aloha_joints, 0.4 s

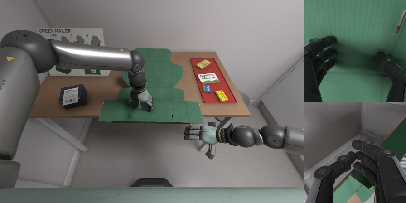R joints 79 83 -122 132 -14 -4 38, 380 -177 815, 32 67 -67, 1 71 71, 0, tips 0 -7 145, 23 4 146, 0 8 148, -23 2 146. L joints 98 15 -115 88 -66 7 72, 546 59 820, 3 -2 -100, 3 100 -2, 75, tips 0 47 145, 23 -45 147, 0 -46 147, -23 -45 147. Torso joints 687. Base. Head 0 52. Camera 125 -1 1407, 61 0 -79, 0 -100 0
[1.702, 0.261, -2.006, 1.544, -1.147, 0.116, 1.261, 0.60, 0.000, 0.047, 0.145, 0.023, -0.045, 0.147, 0.000, -0.046, 0.147, -0.023, -0.045, 0.147, 1.381, 1.440, -2.124, 2.309, -0.239, -0.069, 0.655, 0.00, 0.000, -0.007, 0.145, 0.023, 0.004, 0.146, 0.000, 0.008, 0.148, -0.023, 0.002, 0.146, 0.687, 0.000, 0.000, 0.000, -0.003, 0.909]

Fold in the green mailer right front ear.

[1.683, 0.243, -2.024, 1.537, -1.138, 0.083, 1.271, 0.59, 0.000, 0.047, 0.146, 0.023, -0.057, 0.148, 0.000, -0.046, 0.147, -0.023, -0.046, 0.146, 1.449, 1.357, -2.045, 2.219, -0.357, 0.023, 0.776, 0.00, 0.000, -0.005, 0.144, 0.023, 0.004, 0.146, 0.000, 0.004, 0.147, -0.023, 0.002, 0.146, 0.686, 0.000, 0.000, 0.000, -0.003, 0.909]
